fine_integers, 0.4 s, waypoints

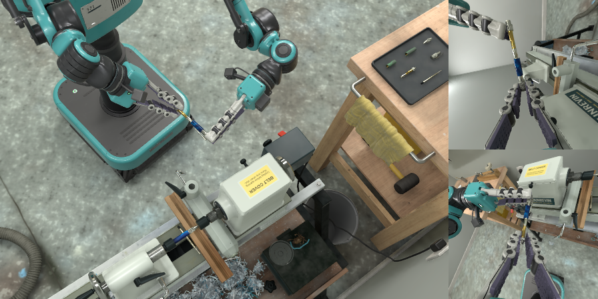R 601 -155 241, 48 50 -72, 0 -82 -57, 10. L 715 -125 222, 6 -96 -26, -6 26 -96, 11. Camera 1027 -471 1198, -25 32 -91, 70 71 5
60055,-15464,24076,-24659,1994,-6378,1009,71486,-12518,22217,-1374,24823,-19029,1133

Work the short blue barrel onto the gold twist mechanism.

60049,-15455,24085,-24655,1992,-6382,19,70330,-12587,22267,-1371,24824,-19033,13
